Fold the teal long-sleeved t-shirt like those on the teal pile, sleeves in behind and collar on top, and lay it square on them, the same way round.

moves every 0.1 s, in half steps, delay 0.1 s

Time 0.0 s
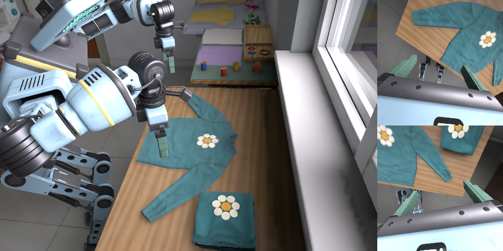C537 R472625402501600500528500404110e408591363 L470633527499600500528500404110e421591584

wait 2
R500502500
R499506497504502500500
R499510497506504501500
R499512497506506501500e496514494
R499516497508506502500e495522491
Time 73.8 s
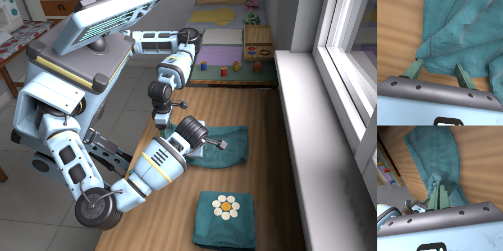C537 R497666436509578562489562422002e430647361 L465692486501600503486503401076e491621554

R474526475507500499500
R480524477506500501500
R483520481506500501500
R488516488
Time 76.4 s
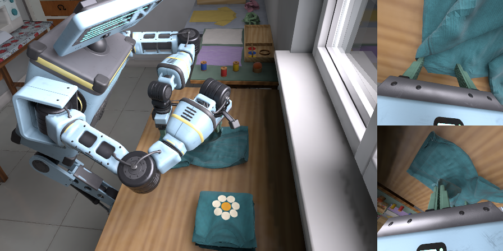C537 R516658453506594534433528432002e462634386 L465692486501600503486503401076e492621554

R527506533489526508500
R528510533489528508500
R528516533490526506500
R528522533490526506500
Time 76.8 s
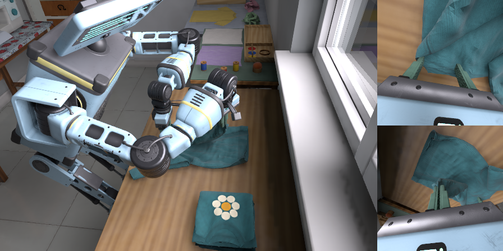C537 R522660460505597525418518445002e468631397 L465692486501600503486503401076e492621554

R527526533490526506500
R528530531490528506500
R527530528490528506500
R524530525490526506500
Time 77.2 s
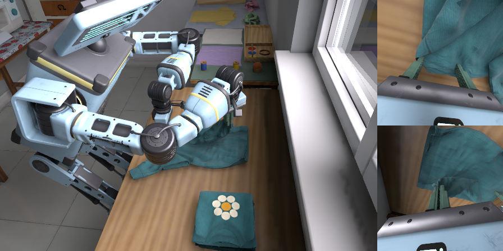C537 R528666467503599517408510462002e471631409 L465692486501600503486503401076e492621554

R521530521491526505500
R519532520491528505500
R518534517492528503500
R516538514492528503500
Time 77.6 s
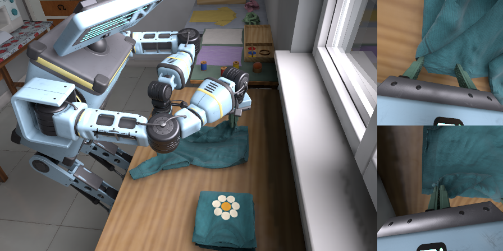C537 R533673472502600509402503481002e473631420 L465692486501600503486503401076e492621554

R514544513492526503500e502504538
R510542511493522501500
R507536508493518501500
R505528504495510502500
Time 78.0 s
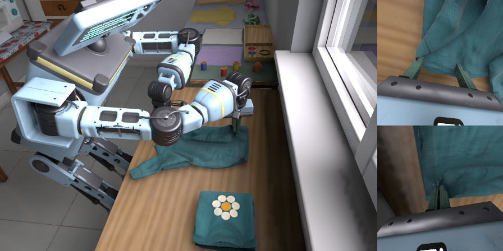C537 R535682474501600503400501500002e473633428 L465692486501600503486503401076e492621554

R503520504497504501500
R502510501498502499500
hold
hold
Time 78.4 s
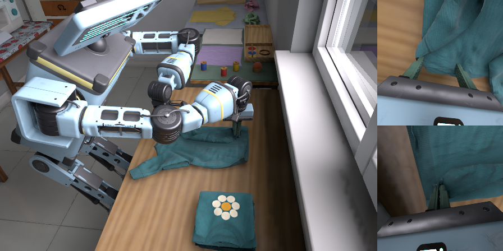C537 R536686475501600501400501503002e473634430 L465692486501600503486503401076e492621554

hold
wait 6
R499502502
R498510504499502502500
R500518504
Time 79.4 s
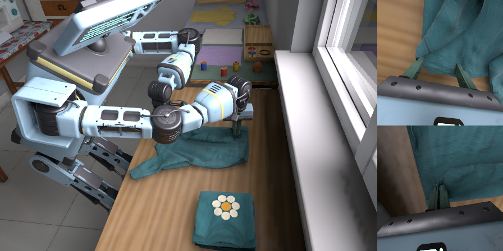C537 R536687475500600500400500504002e473634430 L465692486501600503486503401076e492621554

R501514503
R500506500
R500504500
R500504500
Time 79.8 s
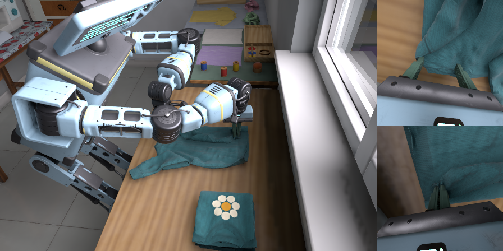C537 R536689476500600500400500504002e473635431 L465692486501600503486503401076e492621554

R500504500
R500504500
R500504500
R500504500
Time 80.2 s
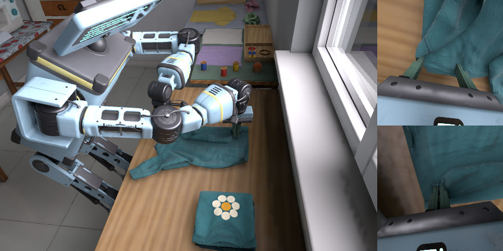C537 R536689476500600500400500504002e473635431 L465692486501600503486503401076e492621554

R500504500
R500504500
R500504500
hold
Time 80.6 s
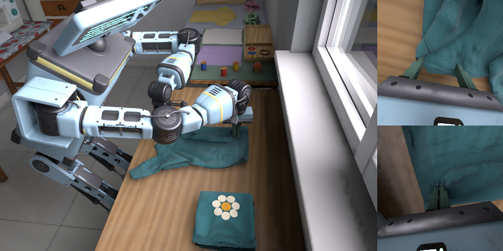C537 R536690476500600500400500504002e473635431 L465692486501600503486503401076e492621554

R500502500
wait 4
R501502498500500500529
R503502499
R504500500
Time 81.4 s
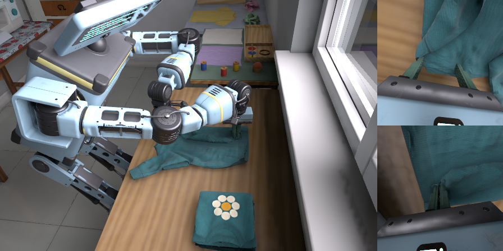C537 R536690476500600500400500504012e473636431 L465692486501600503486503401076e492621554

R504500500
R504500500
hold
hold
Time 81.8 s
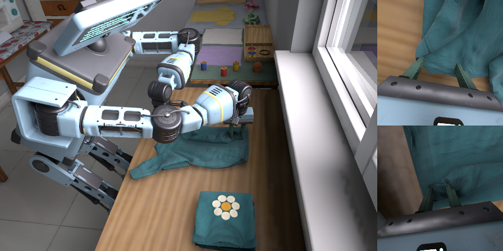C537 R537690475500600500400500504031e473635432 L465692486501600503486503401076e492621554

R500504500
hold
hold
hold
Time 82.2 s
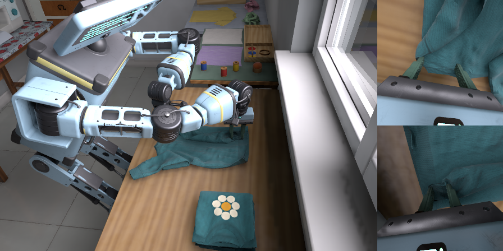C537 R537691475500600500400500504031e473635432 L465692486501600503486503401076e492621554

Le498524504
Le496552509
Le493564510
Le491566509
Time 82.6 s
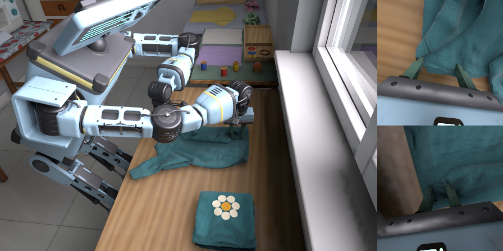C537 R537691475500600500400500504031e473635433 L465692486501600503486503401076e491630556

Le488568507
L500502500500500500500e484568506
Le481566502
Le478564499
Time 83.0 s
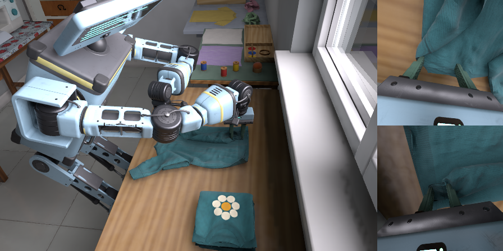C537 R537691475500600500400500504031e473635432 L465692486500600502486502401076e488644557

Le482548496
R502498501 L502498501
R500494500500498500500 L502490501e505488498
R500488500 L499482502e510472498
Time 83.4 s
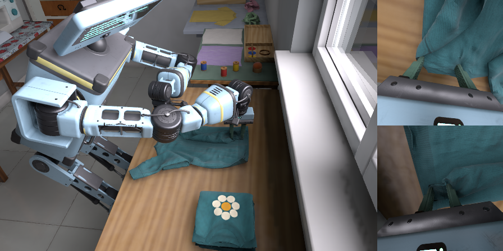C537 R537690476500600500400500503031e473635432 L465691486500600503486503401076e486649557

R500480500498496499500 L500476500e512464497
R500474500498494499500 L500470500e514456498
R500472500499494502500 L498468499e516448499
R501466498500490500500 L498468499499500502500e513452500
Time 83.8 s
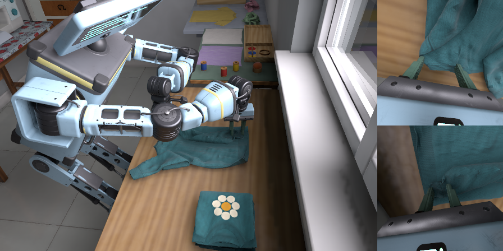C537 R537685475500600499400500500031e473632432 L465685486501600503486503401076e489639556

R498464490500484500500 L498468499497504501500
R495460473500480500500 L497464496497508501500
R491456458500476500500 L497466492497508501500
R487456443500474500500 L496468489498508499500e500498487
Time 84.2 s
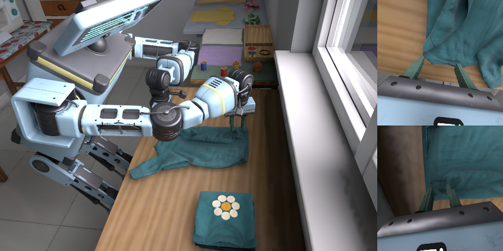C537 R536676470500600499401500485031e474629425 L464678485500600500481500402076e490633556

R485458433499472502500 L494470488498510499500
R483462428499472502500 L491476487497510501500
R482470430502474501500 L492482485497510501500
R483476432502474501500 L492490481497514496500
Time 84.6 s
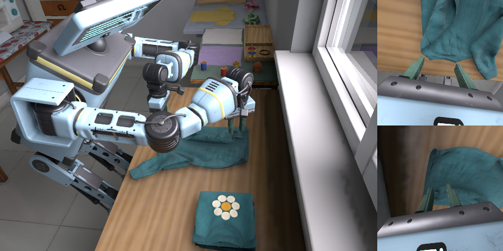C537 R532667455500600500407500464031e472627409 L463672482500600499474499403076e490632552

R484482435502476501500e483494439 L490498471496518494500
R483484437503476499500e479492437 L485502457494524490500
R482486436504476500500 L480504444493526488500
R480490435504476500500 L474506433493528488500
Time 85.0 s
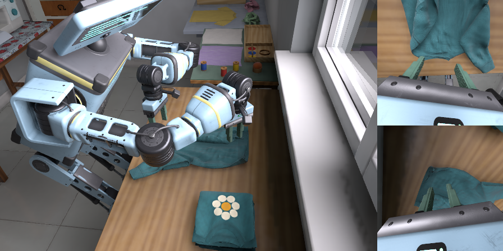C537 R528663441501600502415502447031e467626395 L459672473506600494458497409076e490631543

R480492435504476500500 L471508425493526488500
R479490437504476500500 L470510419493526488500
R479492437503478499500 L469512421493526486500
R481494438504478497500 L470512424493528488500
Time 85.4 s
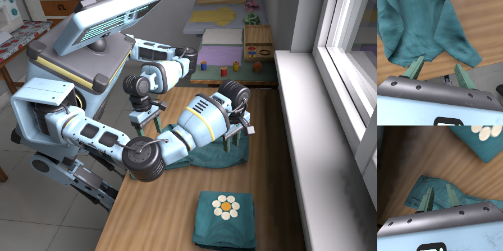C537 R524662426501600505426504433031e461627384 L453674456514598487440498420076e486630527

R479496441505476498500 L473510430493528488500
R480496444504476500500e466494455 L475512440493526488500
R481496447505476498500 L479514450492524489500
R481498451506474496500 L482516458492520494500
